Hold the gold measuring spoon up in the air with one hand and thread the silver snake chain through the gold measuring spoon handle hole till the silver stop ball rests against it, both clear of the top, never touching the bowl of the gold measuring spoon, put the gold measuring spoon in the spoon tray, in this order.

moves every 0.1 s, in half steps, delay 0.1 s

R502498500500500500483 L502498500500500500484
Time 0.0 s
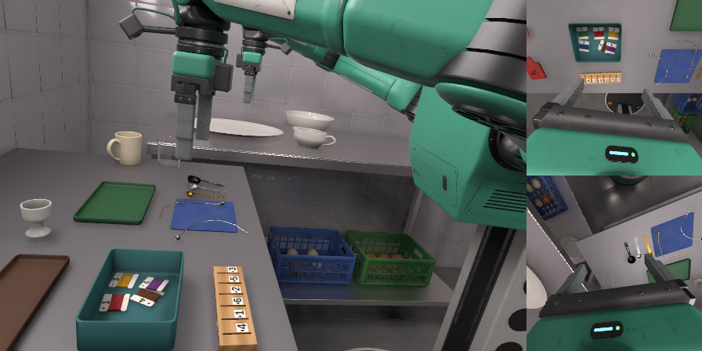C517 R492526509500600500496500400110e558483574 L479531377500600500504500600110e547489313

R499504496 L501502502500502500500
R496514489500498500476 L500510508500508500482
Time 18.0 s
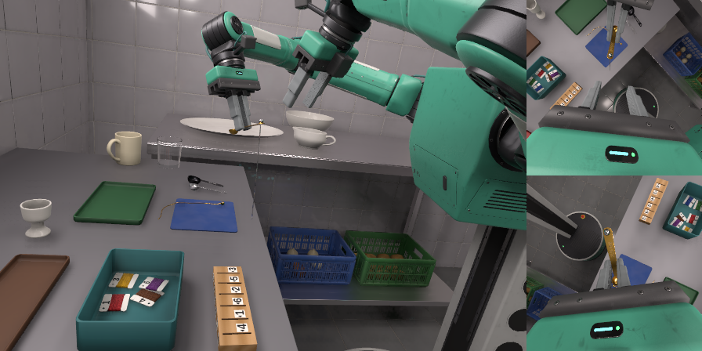C517 R492533439531588464425500434010e530490532 L524514416469590532572500570057e554485307

R442492511506524510500 L561500467500500498503
R433492513508528510500 L537500482
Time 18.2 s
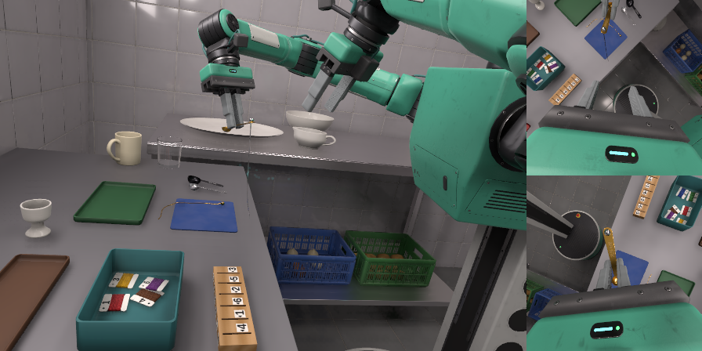C517 R486533439526589463420499440010e530489531 L531514411469589532572500570060e559486303

R429492514510530511500e498482475
R427492514509530512500e498480473 L504498501
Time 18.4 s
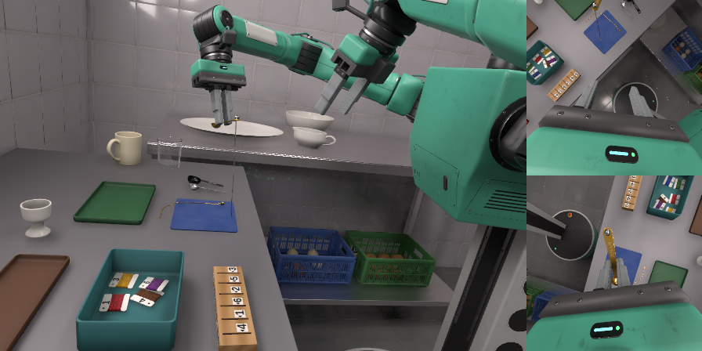C517 R477532441517592464413498452010e530487529 L534514410469590532572500570060e560487302

R427492514509530512500e497482469
R429490512507530512500e496488466
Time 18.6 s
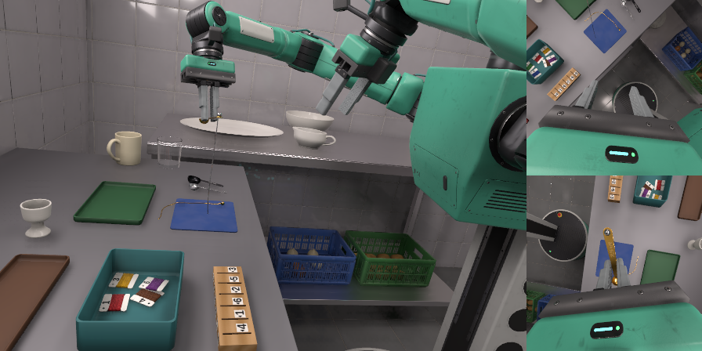C517 R471531442512593465409496459010e530485526 L534514410469590532572500570060e560486302

R430490510507532512500e493488459
R430492508509532512500
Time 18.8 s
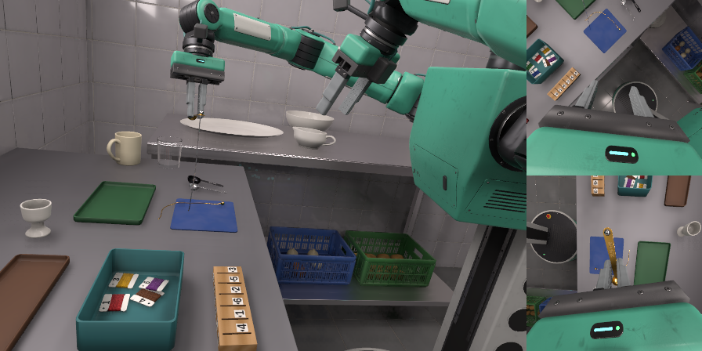C517 R463530443504594467405493469010e530483522 L534514410470590532572500570060e560486302

R430492508509530512500
R430492508509530512500
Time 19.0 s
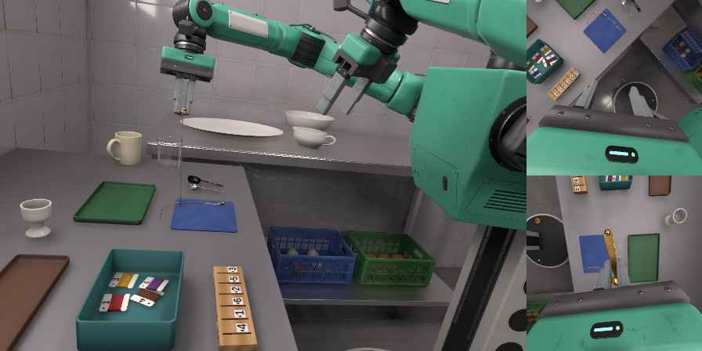C517 R455530444497596471402491480010e529483518 L534514410470590532572500570060e560486302

R430492508509530512500
R437492506507528512500
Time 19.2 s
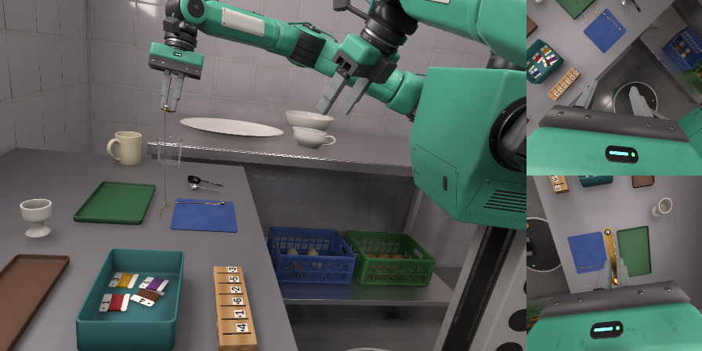C517 R447529445490596475401487491010e528483511 L534514410470590532572500570060e560486302

R443494505507526512500
R455496506506520510500
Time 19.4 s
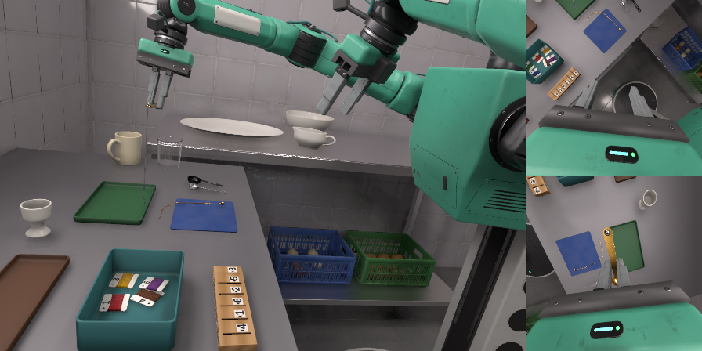C517 R440529445484596479401484500010e528483506 L534514410470590532572500570060e560486302

R469498503504516507500
R481514502503510505500
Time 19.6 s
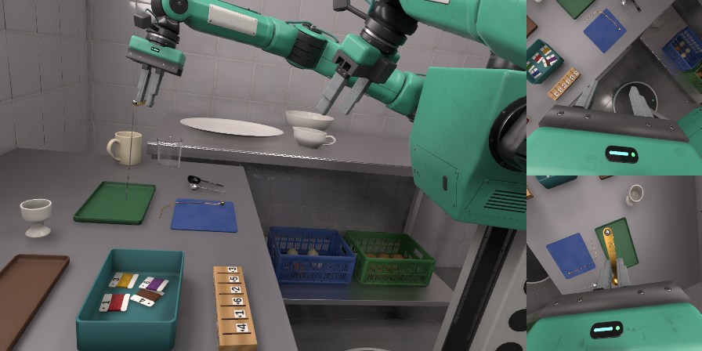C517 R436528445480596482402481507010e527484501 L534514410470590532572500570060e560486302

R491532502501506502500
R497556505e494526499
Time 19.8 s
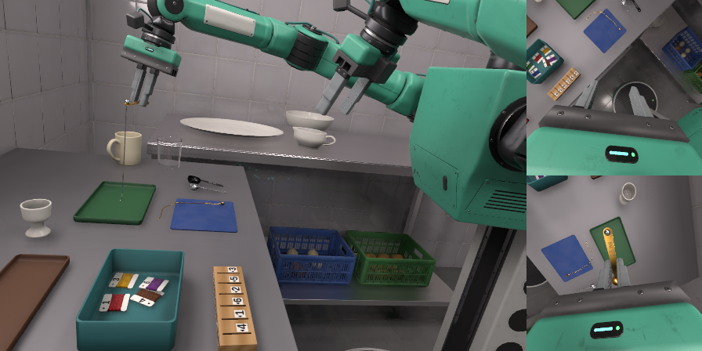C517 R434531445478596484403479509010e527486500 L534514410470590532572500570060e560486302

R501574504e494530507
R503586503
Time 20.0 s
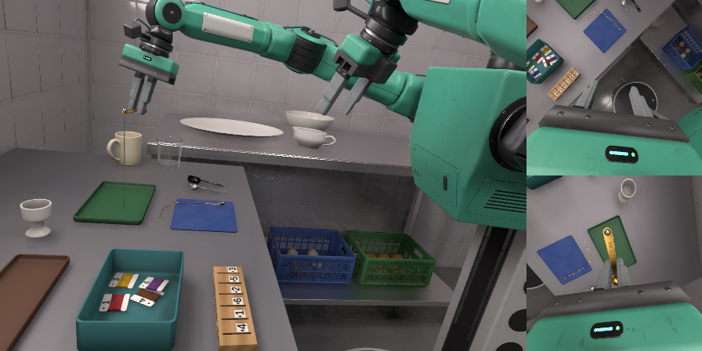C517 R433537446478596484403479510010e526489501 L534514410470590532572500570060e560486302

R504586501
R504586501
